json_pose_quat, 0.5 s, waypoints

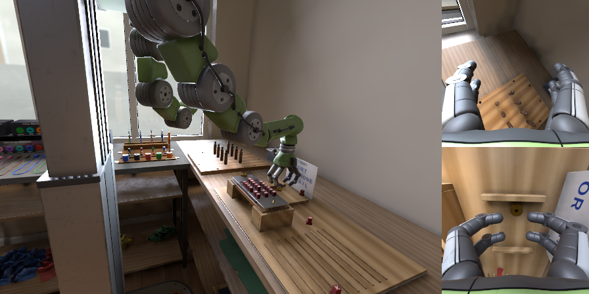R 577 20 44, -1 -2 -100, 100 5 -1, 35, tips 18 -25 130, 18 26 131, -18 25 131, -18 -25 130. L 499 572 351, 59 52 -62, 78 -57 26, 126, tips 18 74 147, 18 -74 147, -18 -74 147, -18 74 147. Base. Camera 26 -619 425, 36 89 -27, 93 -36 5
{"right": {"position": [0.577, 0.020, 0.044], "rotation": [0.003, 0.690, 0.723, -0.007], "gripper": 0.035, "thumb": [0.018, -0.025, 0.130], "index": [0.018, 0.026, 0.131], "middle": [-0.018, 0.025, 0.131], "ring": [-0.018, -0.025, 0.130]}, "left": {"position": [0.499, 0.572, 0.351], "rotation": [0.085, -0.776, -0.454, -0.429], "gripper": 0.126, "thumb": [0.018, 0.074, 0.147], "index": [0.018, -0.074, 0.147], "middle": [-0.018, -0.074, 0.147], "ring": [-0.018, 0.074, 0.147]}, "base": [0.000, 0.000, 0.000]}

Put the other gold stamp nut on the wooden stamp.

{"right": {"position": [0.579, 0.019, 0.009], "rotation": [0.001, 0.709, 0.705, 0.003], "gripper": 0.036, "index": [0.018, 0.027, 0.131], "middle": [-0.018, 0.025, 0.130], "ring": [-0.018, -0.026, 0.130]}, "left": {"position": [0.499, 0.572, 0.352]}}
